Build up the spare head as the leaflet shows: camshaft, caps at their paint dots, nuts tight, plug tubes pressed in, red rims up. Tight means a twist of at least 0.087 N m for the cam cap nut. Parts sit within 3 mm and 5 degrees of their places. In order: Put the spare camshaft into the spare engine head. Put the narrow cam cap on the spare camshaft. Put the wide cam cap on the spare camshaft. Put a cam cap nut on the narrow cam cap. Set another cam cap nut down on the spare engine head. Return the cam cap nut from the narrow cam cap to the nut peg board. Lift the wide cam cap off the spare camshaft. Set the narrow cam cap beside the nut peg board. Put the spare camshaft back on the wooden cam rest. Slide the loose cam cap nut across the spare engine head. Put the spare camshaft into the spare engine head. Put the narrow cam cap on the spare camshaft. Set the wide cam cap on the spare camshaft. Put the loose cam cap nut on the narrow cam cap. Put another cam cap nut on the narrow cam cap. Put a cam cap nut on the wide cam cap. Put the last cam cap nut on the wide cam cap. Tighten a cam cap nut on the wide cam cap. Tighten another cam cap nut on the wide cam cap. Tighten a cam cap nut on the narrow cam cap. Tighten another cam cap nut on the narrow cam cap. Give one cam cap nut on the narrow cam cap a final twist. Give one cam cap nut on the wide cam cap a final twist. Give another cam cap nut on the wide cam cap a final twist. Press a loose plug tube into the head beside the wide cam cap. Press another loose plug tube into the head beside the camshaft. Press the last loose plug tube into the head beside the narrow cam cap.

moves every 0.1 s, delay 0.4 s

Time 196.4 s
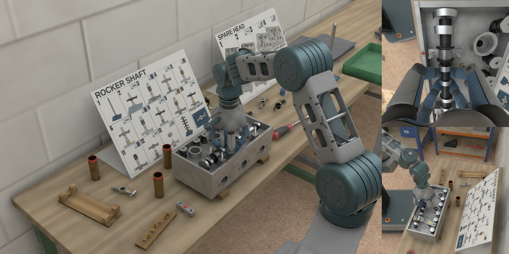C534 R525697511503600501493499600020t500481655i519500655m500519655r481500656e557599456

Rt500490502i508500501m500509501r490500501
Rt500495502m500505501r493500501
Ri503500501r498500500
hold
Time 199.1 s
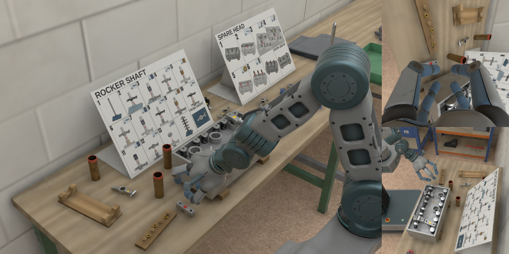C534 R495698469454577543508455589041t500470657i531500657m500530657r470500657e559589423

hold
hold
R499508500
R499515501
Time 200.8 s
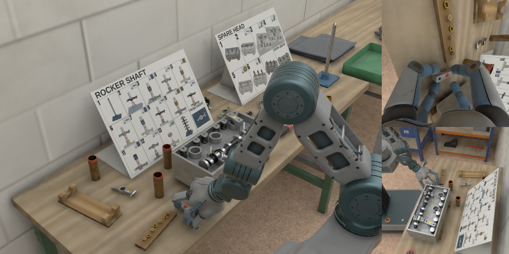C534 R495717469453577544509455589036t500473658i528500658m500528657r472500657e546599428

Rt500512492i487500491m500487491r520500488
Rt500516491i482500488m500483488r526500485
Ri486500491m500487492
R500498500i489500493r524500487
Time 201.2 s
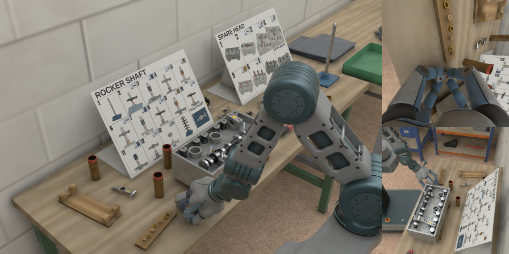C534 R495716469453577544509455589018t500480659i516500657m500517657r477500659e546599428

R500488500
R500475500
R501461501
R503452504
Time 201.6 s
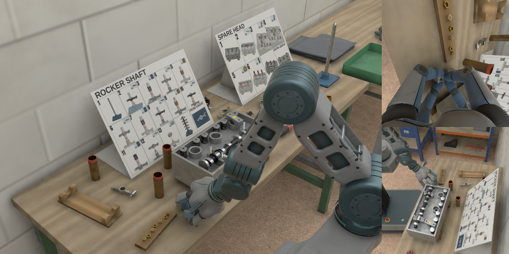C534 R495716469453577543509455589009t500482657i509500652m500510652r478500657e546599428

R508449509
R514450516501500500500
R521455524501499501500
R526462530
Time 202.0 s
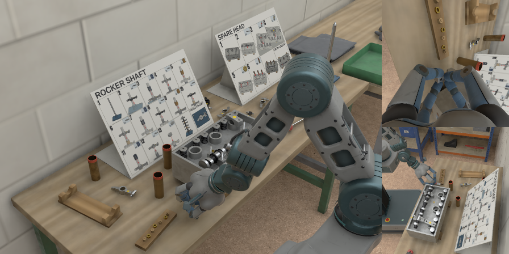C534 R495701469453577544509455589009t500482657i509500652m500510652r478500657e558589424

R530472536500499501500
R533482539501498501500t500513493r524501486
R532489537
R528494531501499501500
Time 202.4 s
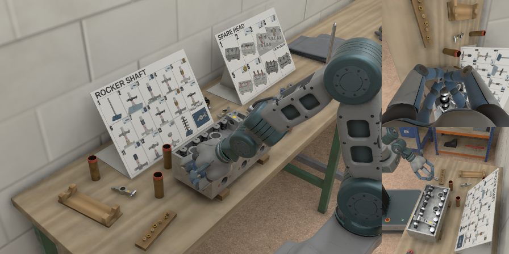C534 R502684477452576544508454588009t500482657i509500652m500510652r478500657e577583420

R518500520r524501486
R509505511r524501486
R503505504r525501486
Rr525501486
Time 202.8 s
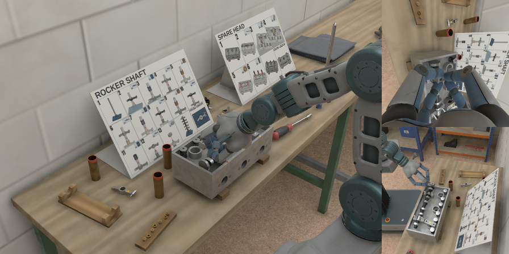C534 R516677494450575543507453588009t500482657i509500652m500510652r478500657e583583421

Rr525502486
Rr525502486
R499500500r525502486
R499501500501500499500r525502486
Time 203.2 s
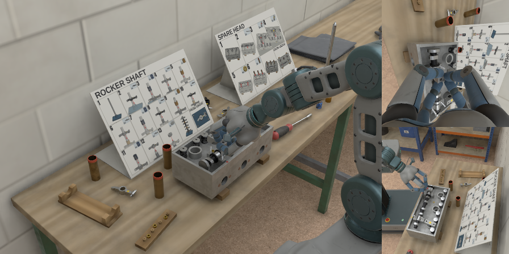C534 R518678497450575544507453588009t500482656i509500652m500510652r478500657e583584423

R499502500501499498500r525502486
R499502499501499498500r525502486
R500502499501499498500r525502486
R499502499501499498500r525502486
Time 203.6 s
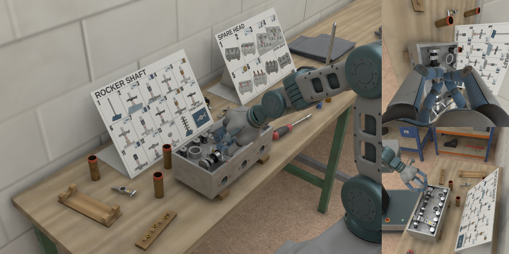C534 R518678497450575544506452588009t500482656i509500652m500510652r478500657e583584423

R499502500501500498500r525502486
R500502500501500497500r525502486
R500502499r525502486
R500502499501499498500r525502486e500503499
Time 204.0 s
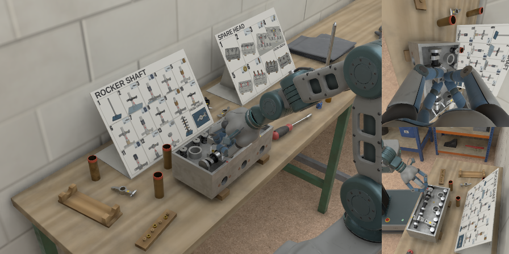C534 R518679497452576544504451587009t500482656i509500652m500510652r478500657e582584423

R499503500r525502486
R500503500r525502486
R500503500r525503486
R500504500t499512494r525503486
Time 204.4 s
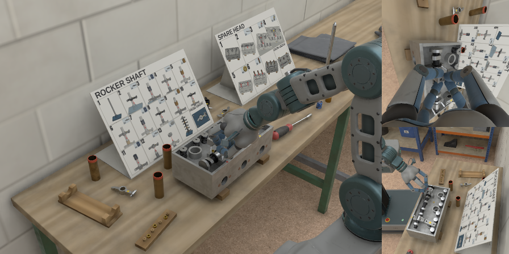C534 R518681497454577545501450586009t500482656i509500652m500510652r478500657e582584423

R500503500r525503486
R500503500r525503486
R500504500r525503486
R500505499r525503486
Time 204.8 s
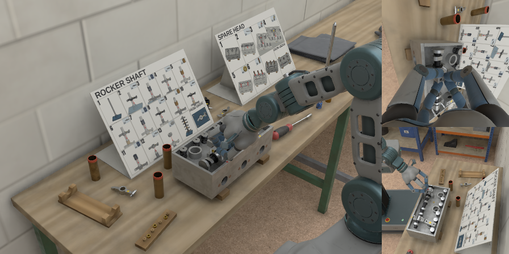C534 R518682497454576545501450586009t500482657i509500652m500510652r478500657e581585424

R500505500r525503486
R500505500r525503486
R500505500t499512494r525503486
R500505500t499512494r525503486
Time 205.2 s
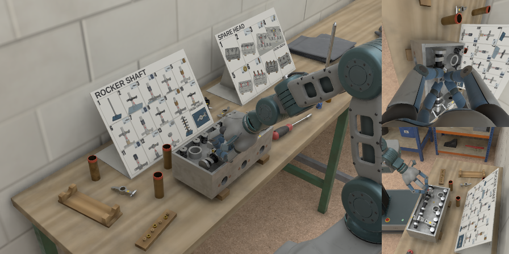C534 R518684497454577545501450586009t500482657i509500652m500510652r478500657e580585425

R500505500t499512494r525503486
R500505500t499512494r525503485
R500505500t499512494r525503485
R500506499t499512494r525503485
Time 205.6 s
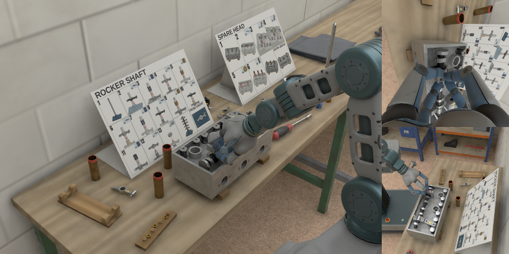C534 R518686497454577545501450586009t500482657i509500652m500510652r478500657e580586426

R500505499t499512494r525503486
R500503500t499512494r525504486
Rt499512494r525504486
Rt499512494r525504486
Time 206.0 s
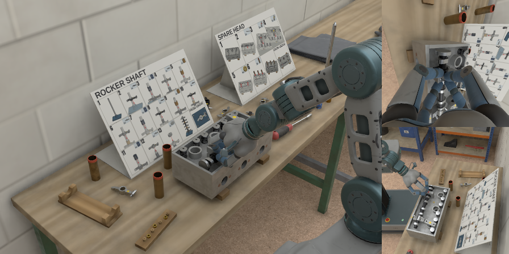C534 R518688497454576545501450586010t500482657i509500652m500510652r478500657e579586428

Rt499512494r525504485
R500500500t499512494r525504485
Rt499512494r525504485
Rt499512494r525504485
Rt499512494r525504485
Rt499510495i491500494m500491495r522503488
Rt500504498i496500498m500496498r509502496
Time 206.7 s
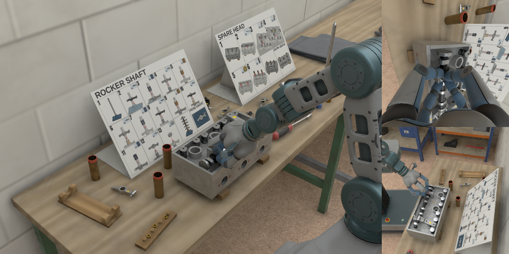C534 R518688497454576545501449586013t500480657i511500653m500512652r476500657e578586428

Rt500499500i501500500m500501500r499500500
Rt500497500i503500500m500503500r497500500
Rt500496500i504500500m500504500r496500500
Rt500492500i511500502m500509502r493500500
Rt500491501i513500504m500512504r493500500
Rt500494501i512500504m500511504r497500500
Rt500498500i509500503m500508503r501500500
Rm500505502r502500500
hold
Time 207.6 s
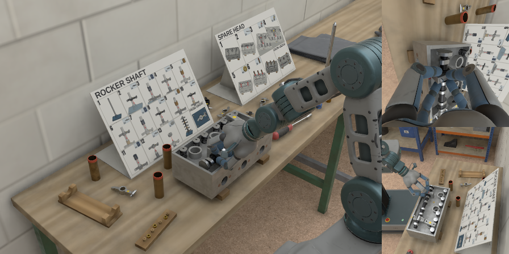C534 R518689497454577545501450586028t500473657i519500654m500519654r471500657e578586428

Rm500502501
hold
R500499500m500501500
R500490500i501500500m500501500
R500477501t500496500i505500500m500505500r496500500
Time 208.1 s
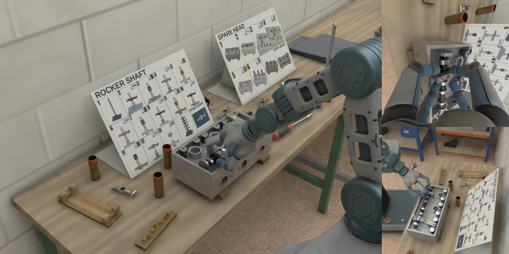C534 R518689497454576545501450586038t500471657i528500657m500528657r471500657e578586428

R503464508500501500500
R506457518499502500500
R511462533498504500500
R516472546497506500500
R519484554497506501500
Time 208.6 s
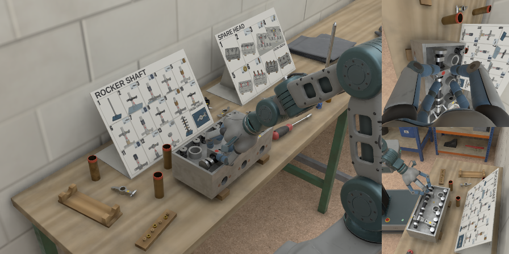C534 R518680498454576546502449586044t500468657i531500657m500531657r469500657e582584424

R520493556498507502500
R521502556498507501500
R520508555498507501500e497518540
R517517548499506501500
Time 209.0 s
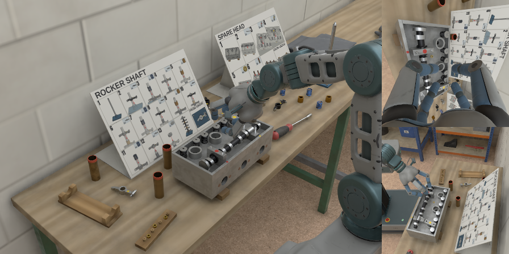C534 R524667516457578546508453588047t500467657i533500657m500533657r467500657e582585429

R515524537500505501500
R507525521500503501500
R502522507
R500513500
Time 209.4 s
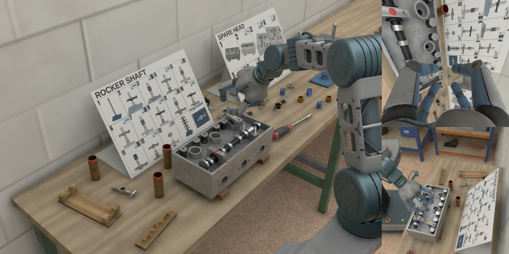C534 R532670539461579547517457588047t500467657i533500657m500533657r467500657e580592446

hold
hold
hold
R500507499501501500500
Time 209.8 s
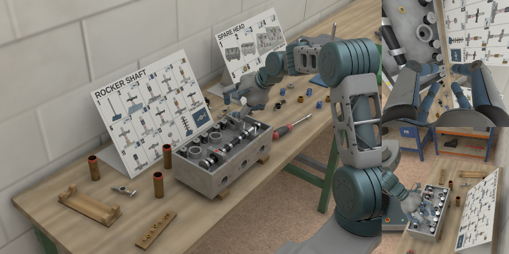C534 R534679544461579547520457588047t500467657i533500657m500533657r467500657e579596453

R500513498
R500515498500501500500
R499513499
R499512499
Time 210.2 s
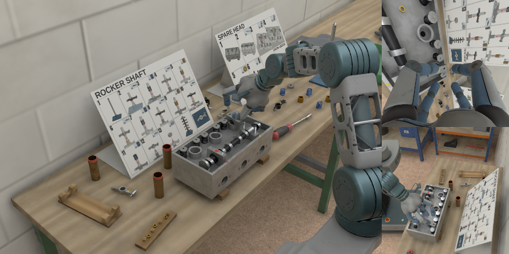C534 R534680544461579548520456588047t500467657i533500657m500533657r467500657e579596452

R499511500
R500507500
hold
hold
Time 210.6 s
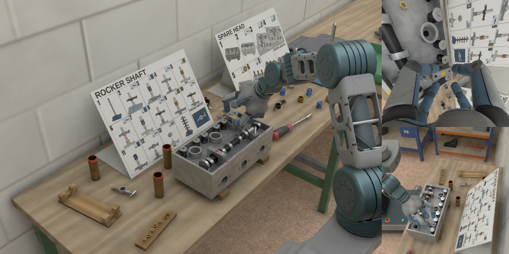C534 R534687544462579548521456588047t500467657i533500657m500533657r467500657e578598454

Rt500505500i495500500m500494500r506500500
Rt500511500i489500500m500488500r512500500
Rt500511500i489500500m500488500
Rt500511500i489500500m500488500r512500500
Rt500498500i489500500m500488500r499500499
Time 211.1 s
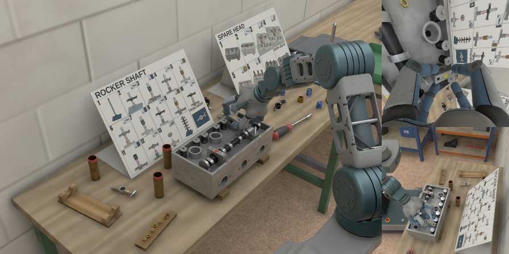C534 R534688544462579548521456587045t500468657i532500657m500532657r468500657e578598455

Rt500504498i497500499m500497498r508500497
Rt500511494i491500494m500491493r517500491
Rt500518492i485500490m500485489r526500488
Rt500518491i483500489m500483489r527500486
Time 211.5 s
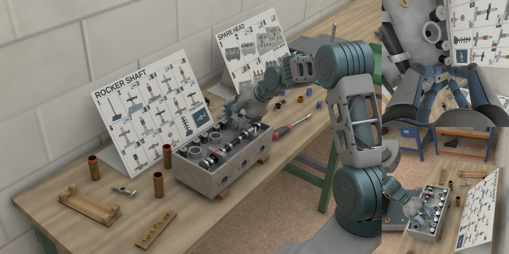C534 R534688544462579548521456587024t500475659i519500657m500518658r474500660e578598455

R500497500t500517492i488500493m500488493
R500487500i490500494
R501475498m500490494
R508468489500496500500
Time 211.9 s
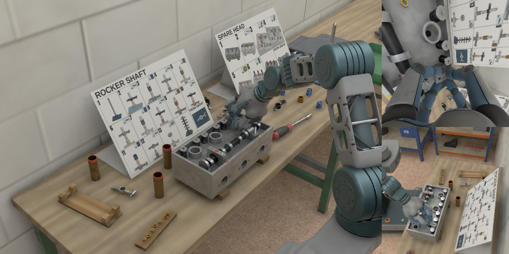C534 R534688544462579548521456587014t500476657i511500652m500509652r475500658e578598455

R517468479501492501500
R525481471502489502500
R526497469502489502500
R519508478501492501500e520502489
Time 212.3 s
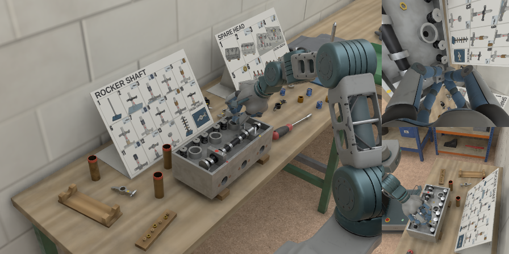C534 R535679542461579548519456588013t500476657i510500652m500509652r475500658e580595450

R510512488500495501500
R504509495
R501504498
hold
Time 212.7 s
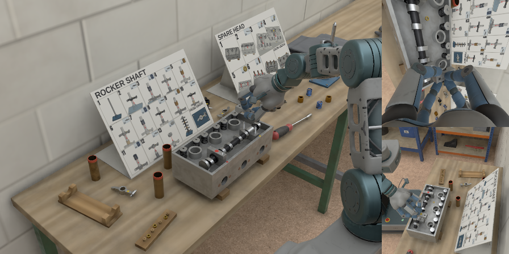C534 R544675532453577544509454588013t500476657i510500652m500509652r475500658e590592442

hold
hold
R500501500500499499500
R500503499501499498500
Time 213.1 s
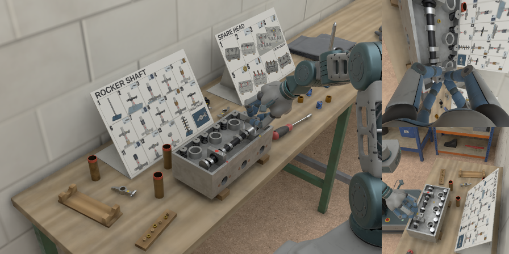C534 R546678530452576543506454589013t500476657i510500652m500509652r475500658e591593442

R500504498
R500504498501500498500
R501504499
R500504500
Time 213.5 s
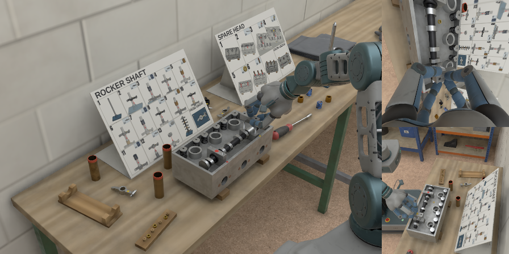C534 R546679529452577543505454588013t500476657i510500652m500509652r475500658e591593442

R500504500
R500504500
R500503500
R500503500
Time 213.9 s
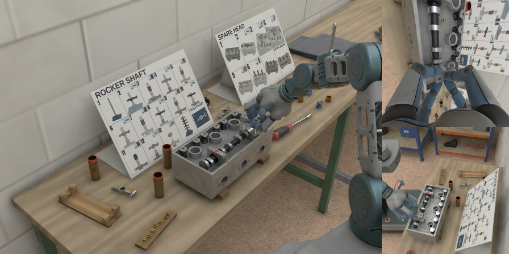C534 R546680529454577543504453588013t500476657i510500652m500509652r475500658e591593442

R500504500
R500505500
R500505500
R500505500
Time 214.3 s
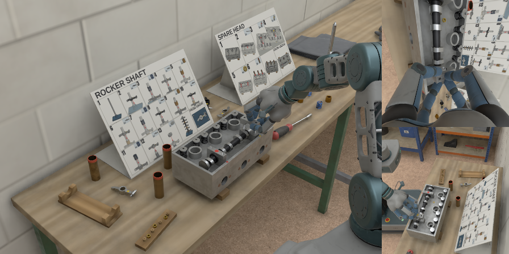C534 R546682529454577543504453588013t500476657i510500652m500509652r475500658e591593443

R500505500
R500506500
R500505499
R500505499
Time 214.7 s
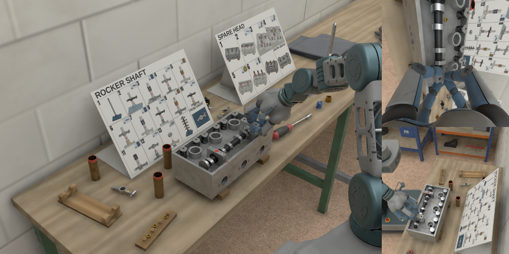C534 R546685529454577543504453588013t500476657i510500652m500509652r475500658e590594444

R500505500
R500505500
R500503500
hold
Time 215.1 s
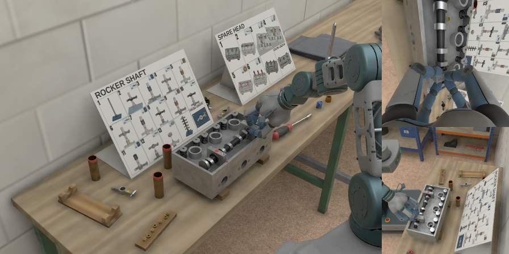C534 R546687529454577543504453588013t500476657i510500652m500509652r475500658e590595445

Rt500516493r527500486
hold
Rt500512495i492500496m500493496r521500490
Rt500504498i497500498m500497498r507500497
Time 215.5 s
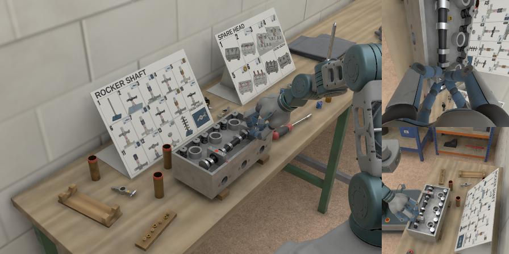C534 R546688529454577543504453588014t500476657i511500652m500509652r475500658e590595446

Rt500499500i501500500m500501500r499500500
Rt500497500i503500500m500503500r497500500
Rt500495500i505500500m500505500r495500500
Rt500490500i515500503m500516503r492500499
Rt500490500i516500504m500518504r492500499
R500500500t500496500i514500504m500516504r496500499
Rt500501500i509500502r500500499
Ri505500501m500505502r502500500
Rm500503501
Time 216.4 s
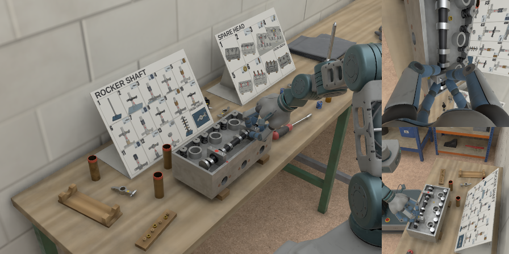C534 R546688529454577543504453588033t500468657i520500654m500519654r468500658e590595446

hold
Ri501500500
hold
hold
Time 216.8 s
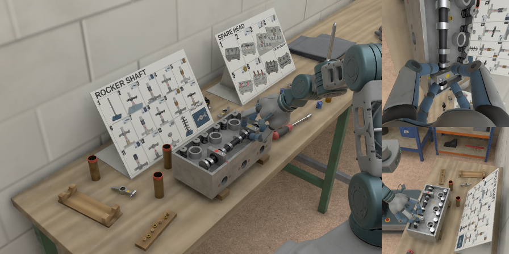C534 R546688529454577543504453588047t500467657i532500657m500533657r467500657e590595446

R500492500
R500486500
R500484500
R500487500
hold
R499498500
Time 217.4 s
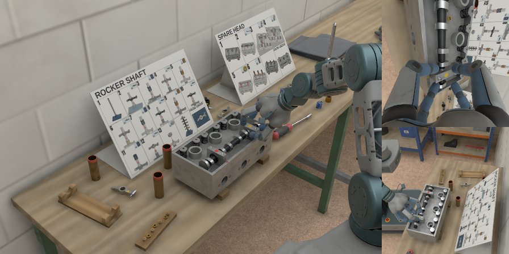C534 R546685529454577543504453588047t500467657i533500657m500533657r467500657e590594445

hold
hold
Ri501500501m500501500r499500500
Rt500491503i514500504m500509503r488500503
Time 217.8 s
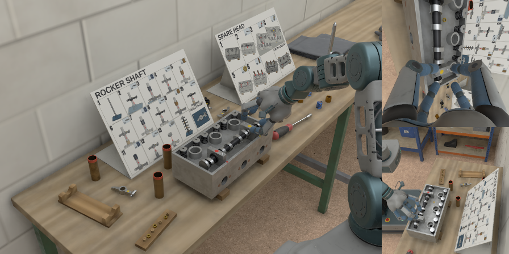C534 R546682529454577543504453588047t500467657i533500657m500533657r467500657e590593443

Rt500472506i542500504m500529506r463500505
Rt500456503i573500492m500548503r432500495
Rt500455498i575500479m500549498r425500481
Rt500469495m500536494r443500476
Rt500482496
Ri510500492r487500490
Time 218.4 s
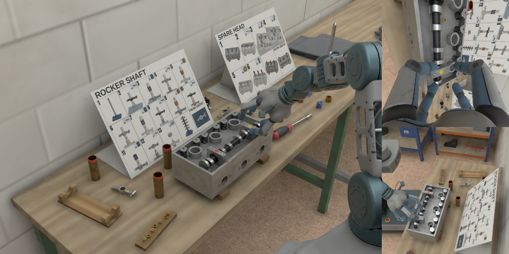C534 R546682529454577543504453588098t500441663i570500662m500557663r434500663e590593443

Rt500496499i506500495
R500498500t500505500m500494500r497500498
R500487500t500512500m500488500
R501473500m500488500
